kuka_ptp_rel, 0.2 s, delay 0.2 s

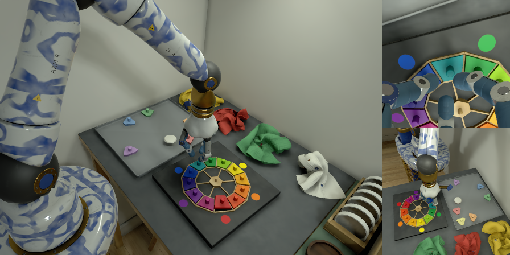R joints -10 26 -37 115 22 45 22, 439 -149 76, 0 -1 -100, 47 -88 1, 20, tips 0 -18 146, 16 8 147, -16 9 146. Torso joints 482. Base. Camera -47 -406 611, 67 40 -62, 55 -83 6

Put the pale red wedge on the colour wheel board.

PTP_REL {A1 -2.42, A2 3.42, A3 1.82, A4 -5.92, A5 0.63, A6 2.39, A7 3.99}
GRIP(19.4)
